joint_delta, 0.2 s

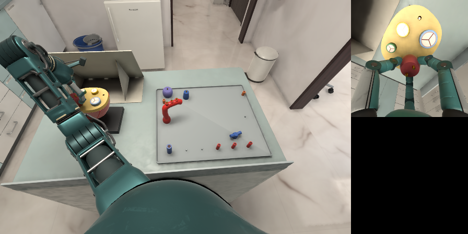R joints -40 59 77 -24 -101 -156, 548 332 1043, 0 -2 -100, -100 -6 0, 39, tips 0 -27 152, 25 14 152, -24 14 152. Torso joints 622. Base. Head -5 54. Camera 102 -6 1507, 58 -5 -81, -9 -100 0

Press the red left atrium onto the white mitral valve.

R500500497500502501485t500522490i472482483m529485484 B500500500 E501500
